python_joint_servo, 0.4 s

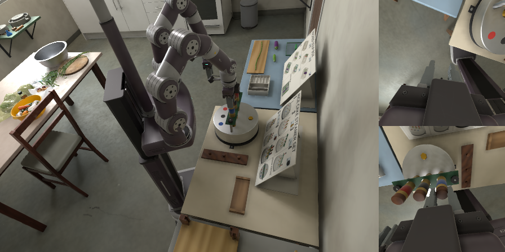R joints -32 5 36 104 -1 35 57, 338 -15 273, 0 -1 -100, -42 -91 1, 29. L joints 27 8 31 124 1 16 -46, 291 306 228, 0 -1 -100, -32 -95 1, 36. Torso joints 821. Base. Camera 182 -858 1116, -6 67 -74, 97 -14 -21
right.servo_j([-0.561, 0.084, 0.633, 1.817, -0.009, 0.611, 1.000])
right.gripper.move(0.029)
left.servo_j([0.470, 0.141, 0.545, 2.173, 0.013, 0.286, -0.803])
left.gripper.move(0.036)
torso.move(0.821)
base.move(0.000, 0.000, 0.000)

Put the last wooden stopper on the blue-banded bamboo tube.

right.servo_j([-0.560, 0.091, 0.641, 1.817, -0.010, 0.594, 0.999])
right.gripper.move(0.044)
